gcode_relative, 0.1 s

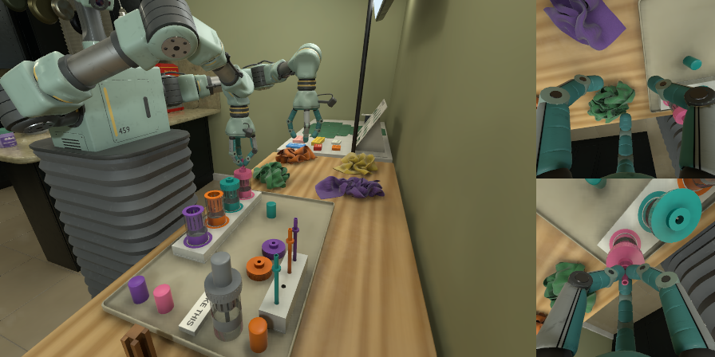R 365 160 161, -1 0 -100, -97 -24 1, 3, tips 0 -10 146, 8 4 146, -8 4 146. L 541 302 230, 0 0 -100, 32 -95 0, 64, tips 0 40 146, 35 -20 147, -35 -20 147. Base. Camera 739 -537 431, -35 85 -39, 93 37 -2

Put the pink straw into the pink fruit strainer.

T1 G91 G1 X0.0 Y0.0 Z0.0 A0.0 B0.0 C0.0 S0.0
T2 G91 G1 X0.0 Y0.0 Z0.0 A0.0 B0.0 C0.0 S63.6
